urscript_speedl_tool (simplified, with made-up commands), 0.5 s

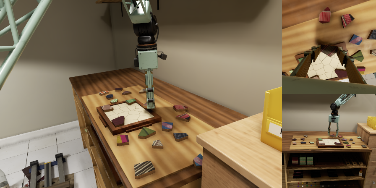R 20 345 877, 0 100 0, 2 0 -100, 75. Base. Camera 1230, -2 33 94, 100 7 0

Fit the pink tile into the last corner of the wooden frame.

speedl(in_tool([-0.033, 0.073, -0.001, 0.00, 0.00, 1.32]), a=5)
rq_move(160)
set_base([0.000, 0.000, 0.000])
